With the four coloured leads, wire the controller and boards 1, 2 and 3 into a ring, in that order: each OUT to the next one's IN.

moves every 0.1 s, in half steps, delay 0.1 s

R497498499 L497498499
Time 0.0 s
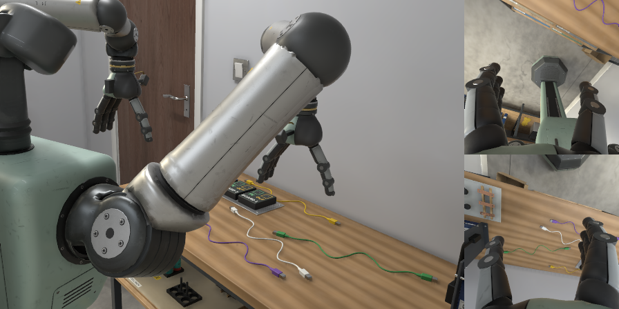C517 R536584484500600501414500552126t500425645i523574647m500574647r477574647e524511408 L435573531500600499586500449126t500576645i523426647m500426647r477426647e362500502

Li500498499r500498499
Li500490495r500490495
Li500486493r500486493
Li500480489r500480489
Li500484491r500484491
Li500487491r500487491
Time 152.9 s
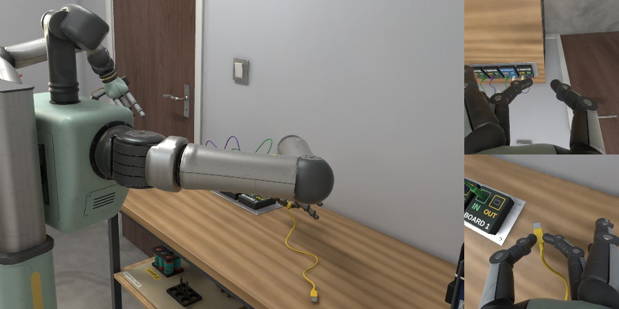C517 R549643587521576561592507461008t500483644i523589640m500509646r477587640e539579469 L408595664536591522448500586029t500524645i523398629m500477646r477401632e315546623

R446464509515558539500t500523489i500496502m500468480r500493504e505488532
R451472518518564542500t500527486m500463475r500496502e506492545
R455476523520564544500t500531483m500459470
R458478526520566544500t500534480i500498501m500456465
R460480530522566543500t500536477i500498501m500453459r500499500
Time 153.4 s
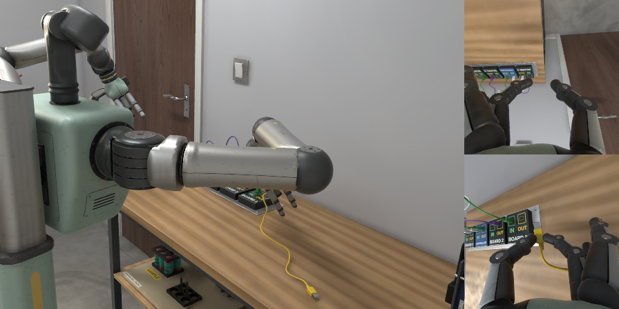C517 R535634591526575561549543425008t500483644i523582644m500509646r477580645e540576477 L408595664536591522448500586029t500524645i523398629m500477646r477401632e315546623

R461484534525566544500
R463486537526568546500r500499500
R462486542529572549500t500535478i500499500r500499500
R461488544531574548500e484472585
R465492545531574548500e479450582
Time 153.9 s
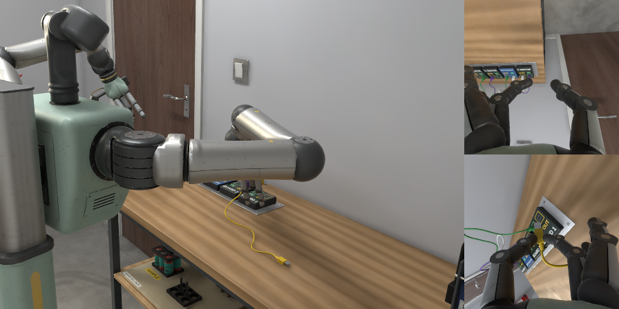C517 R525630601533573559476567430008t500484644i523580645m500509646r477578645e539576495 L408595664536591522448500586029t500524645i523398629m500477646r477401632e315546623

R468490546532570546500i500498501e474446580
R469496543532568546500e471452571
R472496545534566545500e466454570
R474498546533564543500e464468569
R477500547533564543500e461476568
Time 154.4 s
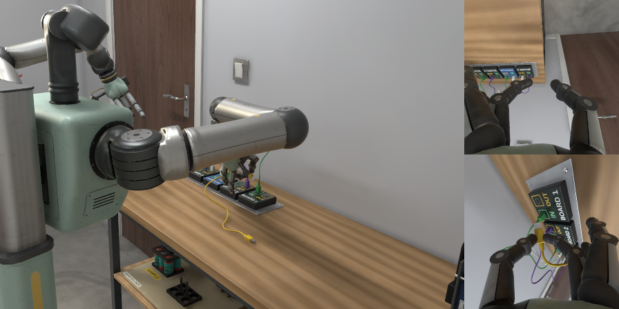C517 R516628614541571557419557487008t500484644i523578645m500509646r477578645e532563516 L408595664536591522448500586029t500524645i523398629m500477646r477401632e315546623

R478502549534562541500e460482564
R478504551535560538500e457490563
R482508554536560540500e460512560
R484512559538560539500e461532557
R489520564534552534500e461538555
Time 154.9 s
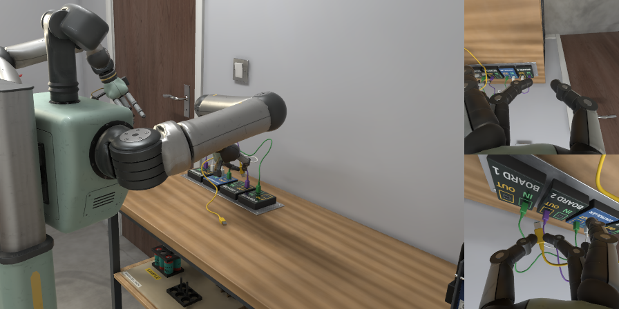C517 R511629629547569555415517550008t500484644i523578645m500509646r477578645e521559533 L408595664536591522448500585029t500524645i523398629m500477646r477401632e315546623

R496528563528542528500
R501530555520526518500
R506530545512514508500
R508520527505506502500
R507512512
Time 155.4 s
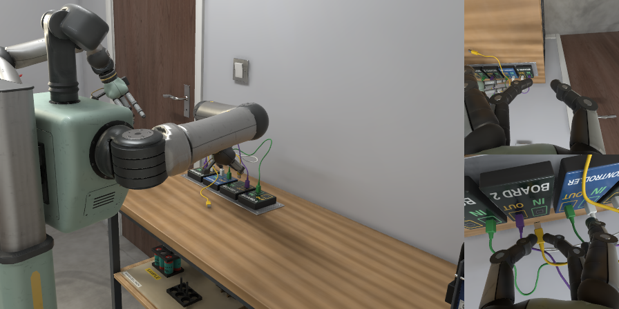C517 R510637645551568554437487576008t500484644i523578645m500509646r477578645e511569545 L408595665536591522448500585029t500524645i523398629m500477646r477401632e315546623

Rt500533480m500454462r500499500
R501500497t500528484i500497501m500459470r500497502
Rt500523489i500495502m500466478r500494503
Rt500518492i500496501m500473485r500495502
Rt500517493i500499500m500474486r500498500
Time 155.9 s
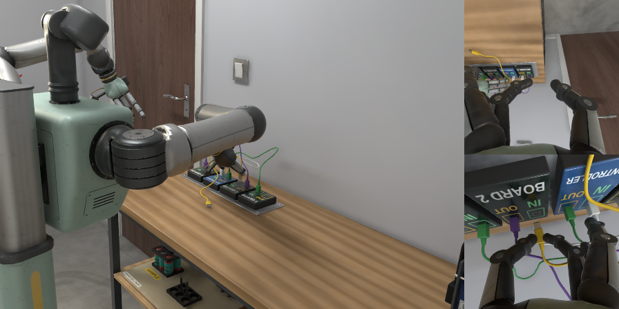C517 R511639647551567554437486577008t500484644i523575646m500509646r477576646e511570546 L408595664536591522448500586029t500524645i523398629m500477646r477401632e315546623

Ri500502499r500502499
R500498496501500502500
R502498495
Ri500502499r500502499
hold
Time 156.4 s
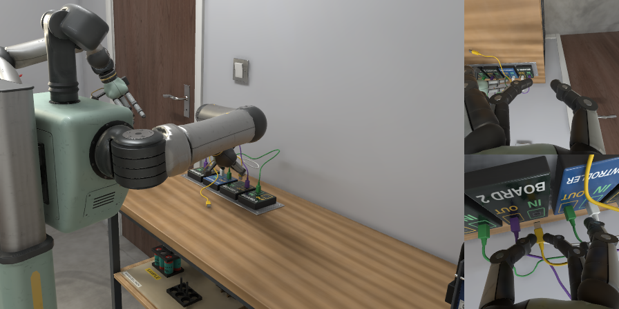C517 R512639647550567554438485577009t500483644i523575646m500510646r477576646e511570546 L408595664536591522448500586029t500524645i523398629m500477646r477401632e315546623

hold
hold
hold
hold
R497504499
R494512500
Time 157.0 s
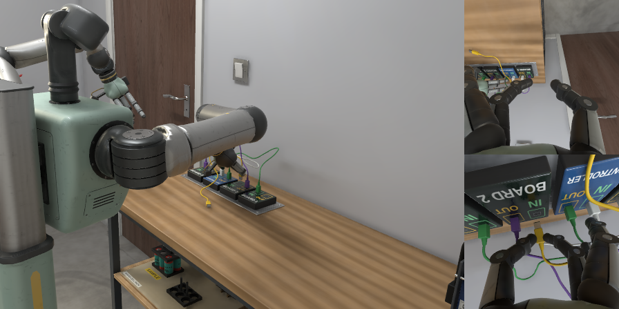C517 R512639647550568554437485577009t500483644i523577645m500510646r477577645e511570545 L408595664536591522448500586029t500524645i523398629m500477646r477401632e315546623

R494514500
R497512499t500520491i500501500m500472483
R501510497t500523489m500467479
R500508496t500527486m500462474
R500508496t500530483m500458469
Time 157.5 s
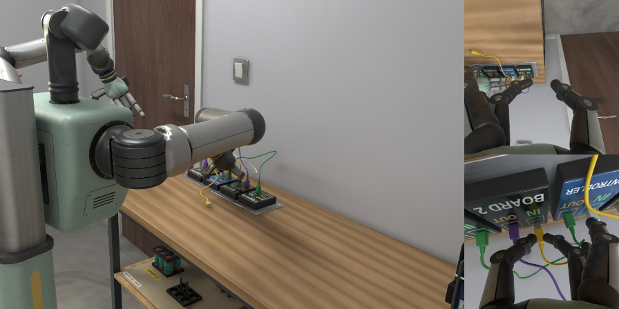C517 R510642647550568554437485577009t500483644i523578645m500509646r477578645e510572546 L408595664536591522448500586029t500524645i523398629m500477646r477401632e315546623

R499508498t500533480m500455463
R501508497t500536477m500452458
R499508496
R499508498t500535478
hold
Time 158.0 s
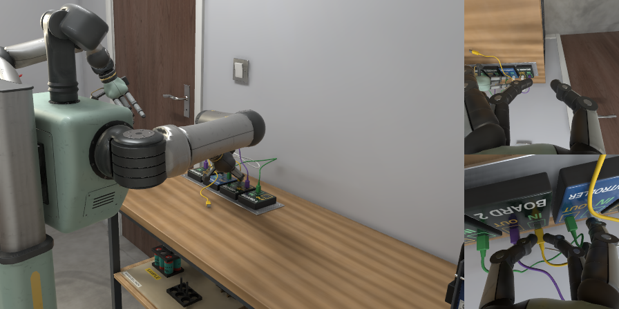C517 R511644647551567554438485577008t500484644i523578645m500510646r477578645e510574546 L408595664536590522448500586029t500524645i523398629m500477646r477401632e315546623

hold
R499506496
hold
hold
hold
